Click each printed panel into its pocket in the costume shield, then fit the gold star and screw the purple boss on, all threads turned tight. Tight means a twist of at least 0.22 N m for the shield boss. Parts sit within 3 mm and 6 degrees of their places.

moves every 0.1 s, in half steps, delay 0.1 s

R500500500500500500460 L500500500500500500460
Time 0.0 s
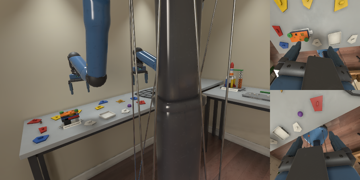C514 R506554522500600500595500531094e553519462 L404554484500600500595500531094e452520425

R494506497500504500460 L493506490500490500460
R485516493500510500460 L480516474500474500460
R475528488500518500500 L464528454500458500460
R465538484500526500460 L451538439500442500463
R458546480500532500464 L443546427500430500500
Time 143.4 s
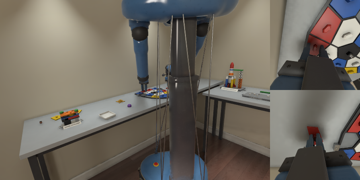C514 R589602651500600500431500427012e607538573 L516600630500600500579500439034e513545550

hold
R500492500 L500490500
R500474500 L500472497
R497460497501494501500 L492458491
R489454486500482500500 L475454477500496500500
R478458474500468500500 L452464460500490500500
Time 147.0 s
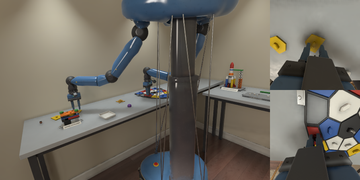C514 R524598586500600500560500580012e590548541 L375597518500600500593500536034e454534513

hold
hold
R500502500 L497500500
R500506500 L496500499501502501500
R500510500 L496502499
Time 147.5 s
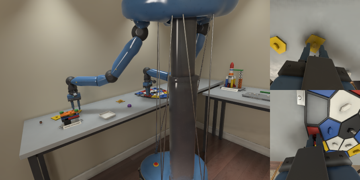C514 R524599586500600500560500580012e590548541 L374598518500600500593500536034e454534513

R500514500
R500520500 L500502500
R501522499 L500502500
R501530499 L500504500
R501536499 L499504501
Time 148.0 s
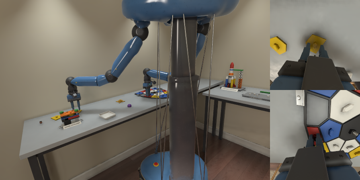C514 R524600586500600501560499580012e590548542 L374598517500600501593500535034e454534513

R501536499 L499506504
R501532499 L497508506
R501518499 L496512504
R501504499 L497516503
R501498499 L499512501
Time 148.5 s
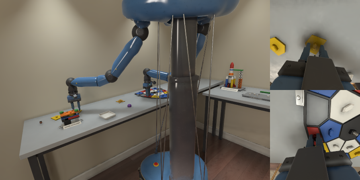C514 R524600586500600501560500580012e590548541 L374601518500600501593500536034e454534513

R501496499 L500506500
hold
L501500499
hold
hold
R500500500
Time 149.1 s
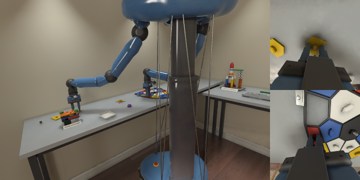C514 R524600586500600500560500580012e590548541 L374602518500600501593500536034e453534513

hold
hold
hold
R501500499500500500540 L500500500500500500466
R501500499500500500540
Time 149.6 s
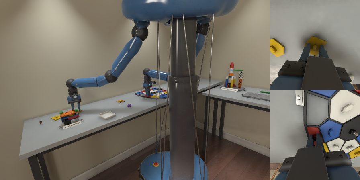C514 R524600586500600501560500580012e590548541 L374602518500600501593500536034e454534513

R501500499500500500540
R501500499500500500540
R500500500500500500540
R500500500500500500529
hold
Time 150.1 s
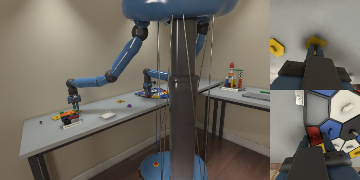C514 R524600586500600500560500580052e590548541 L374602518500600501593500536012e454534513

hold
hold
hold
R500498500 L500498500
R500482500 L500484500
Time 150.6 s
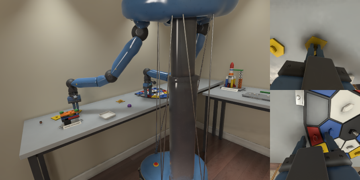C514 R524600586500600500560500580066e590548541 L374602518500600501593500536012e454534513

R501462499 L501464501
R511454500 L520456512499498499500
R523458503499502499500 L541456525499496499500
R538474508 L566466539500494500500
R547490510500502500500 L586478553500492500500
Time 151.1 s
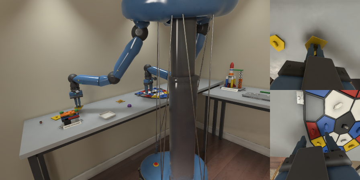C514 R528590587500600500561500579066e592549541 L382591523499600500592501538012e462540515

R555498511500504500500 L601490563499492499500
R561500511500504500500 L611498568500490497500
R562500512500504500500 L612502569501490499500
R561500513500504500500 L612502569501490499500
R561500513500504500500 L614502571501490499500
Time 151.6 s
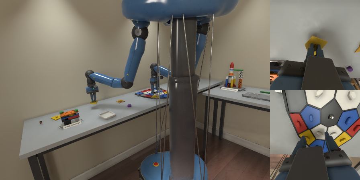C514 R545590590499600500564500577066e602552538 L411590542499600500589501546012e486550518

R562500512500506500500 L614502571501490499500
R561500511 L614502571500490497500
R561500511501504499500 L614500571500488497500
R562500512500504497500 L611500571501488499500
R561500513499504499500 L611502571501490499500
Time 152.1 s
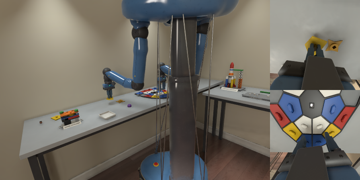C514 R562590594500600500567500574066e610553533 L442590561499600500583501555012e504554515

R559500512500504500500 L614502571501490499500
R561500511500504500500 L614502571501490499500
R562500512501504499500 L614502571501490499500
R562500512501504499500 L612502572501490499500
R562500512500504500500 L612502572500490497500
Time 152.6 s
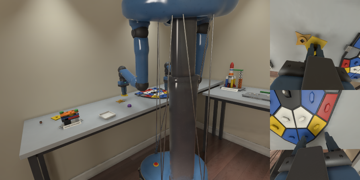C514 R579590597500600500570500571066e615554529 L473590580499600500578501563012e509554513

R559500512500506500500 L612502572500490497500
R559500512 L612500572501488499500
R561500513500504497500 L615500572501488499500
R562500512500504497500 L615500572501490499500
R562500512500504500500 L612500572501490499500
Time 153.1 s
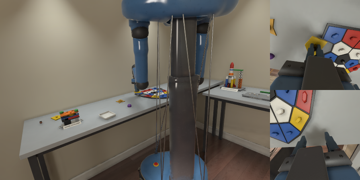C514 R596590601500600500573500568066e617554527 L504590600499600500571501570012e510553523

R562498512500504500500 L612500572500490497500
R559500512500504500500 L615502572500490497500
R561500513501504499500 L615500572501490499500
R562500512501506499500 L614500571501490499500
R561500511 L612500572501488499500
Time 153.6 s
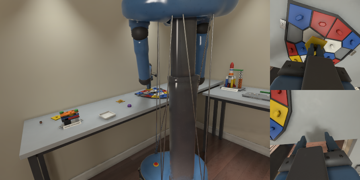C514 R613590604499600500576500565066e618554527 L534590619499600500564501577012e518548543

R559500512499504499500 L612500572501488499500
R554498512499504499500 L601506563501492499500
R542498509 L581514552501494499500
R530500505501502499500 L556522535501494499500
R517500503 L534528520
